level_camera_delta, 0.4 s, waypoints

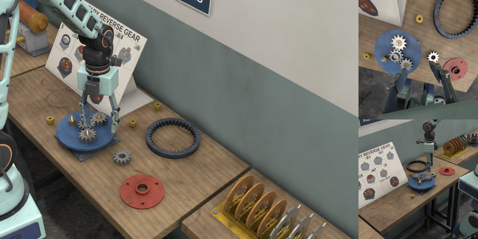R -171 808 942, -1 100 -3, 97 0 -25, 72. Base. Camera 934, 5 64 77, 100 -7 0

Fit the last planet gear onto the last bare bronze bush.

R559523477495593504500 B500500500
